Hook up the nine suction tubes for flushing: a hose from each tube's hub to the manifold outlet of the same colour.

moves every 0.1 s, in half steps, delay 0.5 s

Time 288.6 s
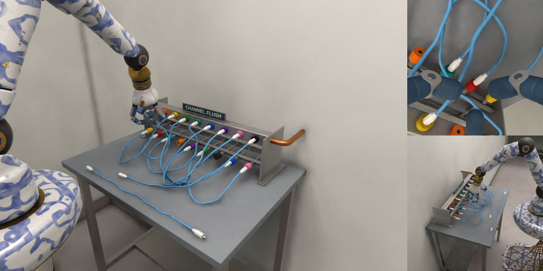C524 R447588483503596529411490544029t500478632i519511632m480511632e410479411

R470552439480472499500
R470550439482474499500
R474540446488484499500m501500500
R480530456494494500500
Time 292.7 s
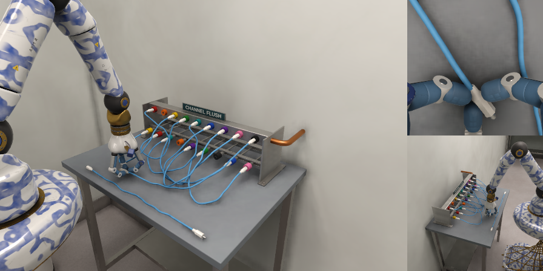C524 R433618451501600500400501500011t500488631i514507632m489504631e412484418

R521426497504538499500
R525426498504538499500
R533428498504536499500
R542438496506536500500
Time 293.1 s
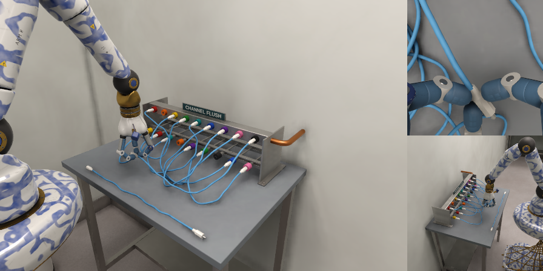C524 R443603451502600502403502523010t500488631i514507632m489504631e409477410

R553450495506538500500
R565464494506538500500
R574482494506536500500
R576500494506536500500
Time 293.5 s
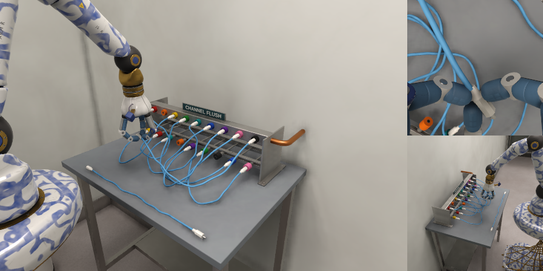C524 R448586451504600506413501549010t500488631i514507632m489504631e404472400

R574518494506536500500
R565536494508536500500
R555550495508536500500e534526537
R544562497508536500500
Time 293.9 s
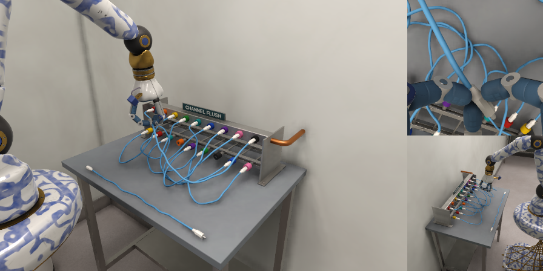C524 R460575450507599509430498571010t500488631i514507632m489504631e404471397

R533570498508538500500
R528572497508538502500m507499497
R525572500510536502500
R528572503510536500500i490496495
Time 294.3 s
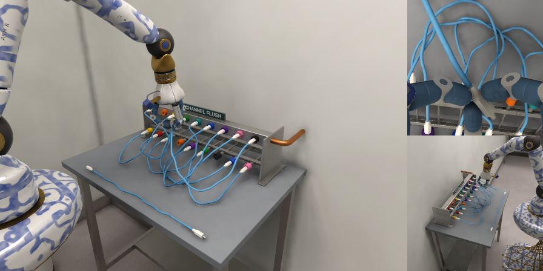C524 R475579448509599512452494588010t500488631i514507632m489504631e411475403

R534570504510536500500t500503499
R545562511510532502500
R561554519508528502500
R564542526506520501500t500503498i490495494m507498496
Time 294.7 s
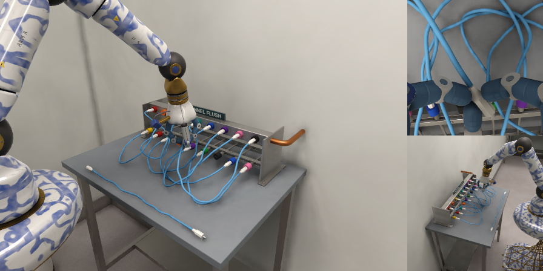C524 R484593448511598514479488597010t500488631i514507632m489504631e419482410

R550528529
R531514522
Rt500503498
Rm507499496
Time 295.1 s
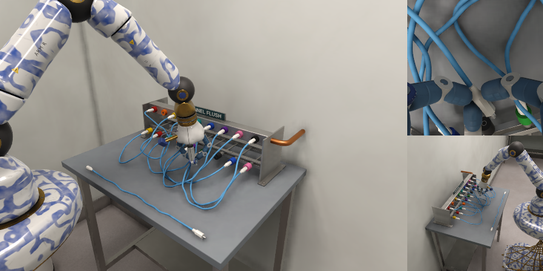C524 R492608449514597518505481598010t500488631i514507633m489504631e429490416

hold
hold
R505500505
R508500510500502500500
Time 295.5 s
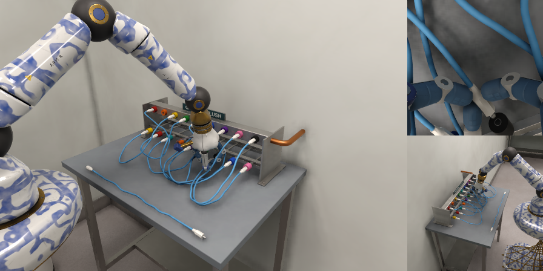C524 R503615454515597519514479597009t500489631i514507633m489503631e436500420

R508500510
R504500507
R505498505
R505498505
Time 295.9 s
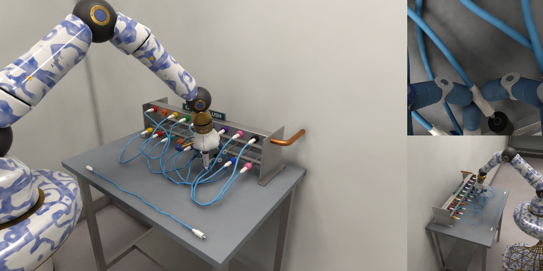C524 R503615455515597519513479597009t500489631i514507633m490502631e437500420

R503496505
R501492502i489496494
R501490502
R501490502e494500507
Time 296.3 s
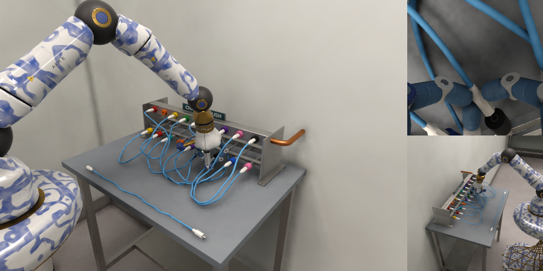C524 R504615456515597519514479597009t500489631i514507633m490502631e437502421

hold
hold
hold
R502494507t500505498i487494492m509500495
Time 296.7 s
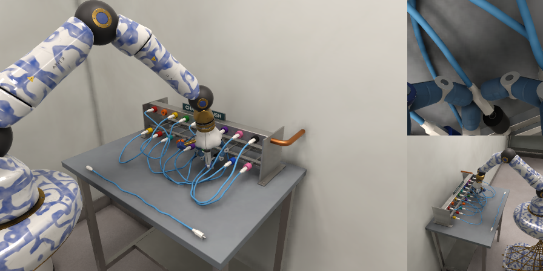C524 R504614457515597519514479597009t500489631i515506633m490501631e437502421

R504492509t500511493i480490484m516496487
R509494513t500516489i474487477m522493480
R512496517t500516488i474487477m522493480
R515496520i474487478
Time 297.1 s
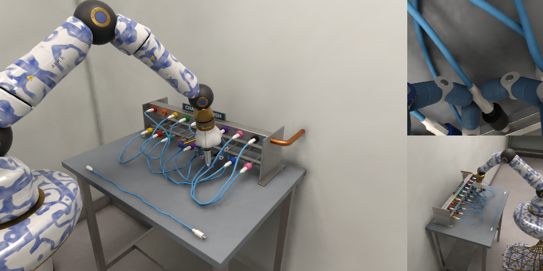C524 R504613457515597519514479597009t500489630i515506633m490501631e436502422

R517496521t500516488
Rt500517488
hold
hold
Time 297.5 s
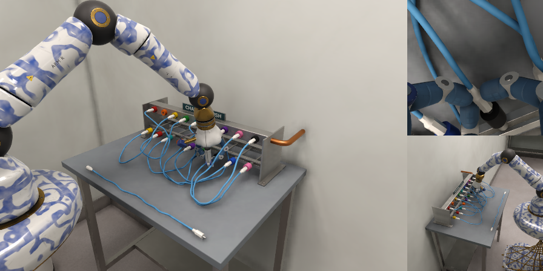C524 R505613458515597519514479597007t500490630i514506632m492498630e436502423

R506496510
R501496504t500514491i477491484m517498486
R498496500500500500500t500512493i480492487m514500489
R495496495t500510495i482493490m512500491
